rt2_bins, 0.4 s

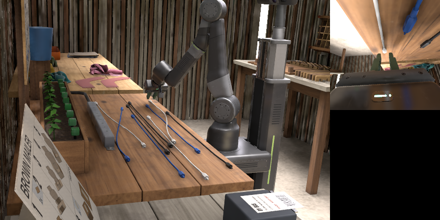R 306 -355 836, 3 -70 -71, 100 5 0, 22. Base. Camera 843 1543 1275, -30 -92 -25, -95 30 5

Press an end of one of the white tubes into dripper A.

0 128 123 115 128 128 128 204 128 128 128
